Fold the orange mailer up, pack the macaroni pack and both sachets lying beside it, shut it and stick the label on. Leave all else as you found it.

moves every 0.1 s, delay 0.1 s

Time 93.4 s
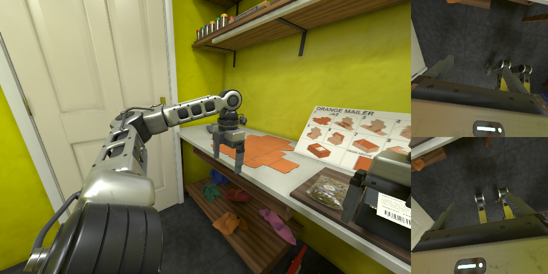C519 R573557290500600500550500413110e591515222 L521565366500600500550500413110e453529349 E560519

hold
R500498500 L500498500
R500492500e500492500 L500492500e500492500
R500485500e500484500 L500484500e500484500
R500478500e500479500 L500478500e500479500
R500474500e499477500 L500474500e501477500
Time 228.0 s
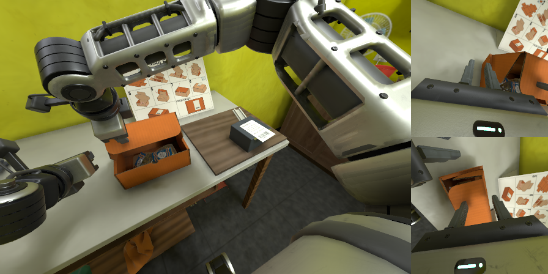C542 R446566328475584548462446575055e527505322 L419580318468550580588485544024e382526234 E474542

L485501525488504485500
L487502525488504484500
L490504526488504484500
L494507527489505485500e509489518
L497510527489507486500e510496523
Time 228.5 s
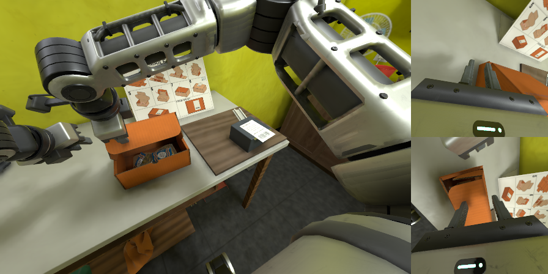C542 R446566328475584548462446575055e527505322 L411581333493574567584468543024e384518235 E474542

L500511528489507486500
L503513528489507485500
L506515528489507485540
L509517525489508485540
L514518522490508486534
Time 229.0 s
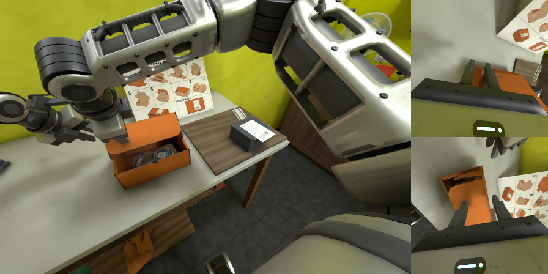C542 R446566328475584548462446575055e528505322 L411587346519583552580456541036e389525248 E474542

L520520516490509486500
R500501501500500500497 L526522510490509487500
R501506500501500500500 L530524503491508489500
R501513500 L531524496493506492500
R501518500502500501500 L521518494496504495500
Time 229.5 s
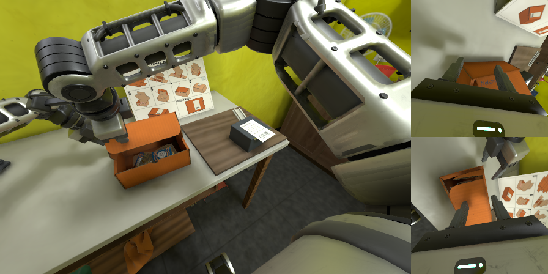C542 R446567328475584549462445574052e527506322 L425599353548582529573444538070e404542266 E474542

R500518500502500501495 L508508497
R499517500
R498516501501500501500
R499515500504499503500
R500513497508499504500e494501498
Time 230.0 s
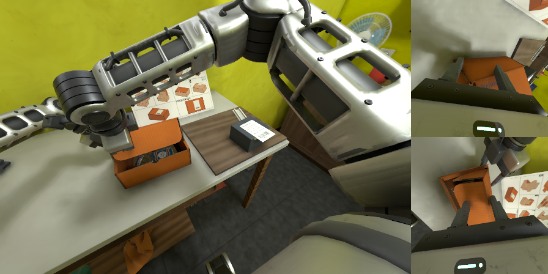C542 R446575329474582551463443573047e526509323 L428602352551582526573442537070e404543267 E474542

R502513495510500505500e492500497
R502513494511500506500e491502497
R502514495511500506500
R502513496511500505500
R502513496511500505500
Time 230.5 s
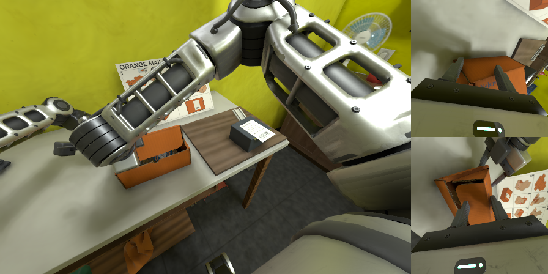C542 R447581326467569564468428562047e522510322 L428602352551582526573442537070e405544267 E474542

R502514496511500506503
R502512496503500502500
R502509496492500496505
R502506496485500492500
R503506495483500491504e511497505
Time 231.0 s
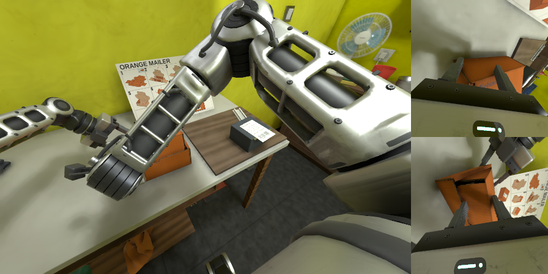C542 R449587324465563569471422556054e518514321 L428602352551582526573442537070e405544267 E474542

R503507493483499491500e510497504
R503508493483500492500
R503512493486500493500
R502515494491500496500
R502517496495500498500
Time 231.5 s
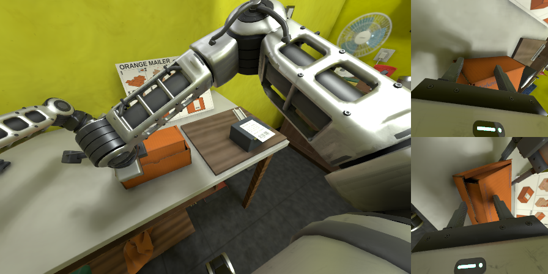C542 R450590321475584548461446575059e522514324 L429602352551582526573442537070e404544266 E474542

R501517498
R501514499
R500509500
R500505500
hold
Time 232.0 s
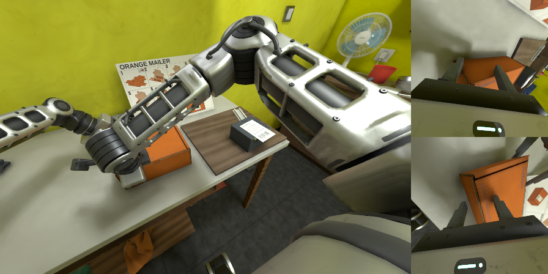C542 R451597320477587544460450577058e521519325 L428602352551582526573442537070e404544266 E474542

hold
hold
hold
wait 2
L501500500
hold
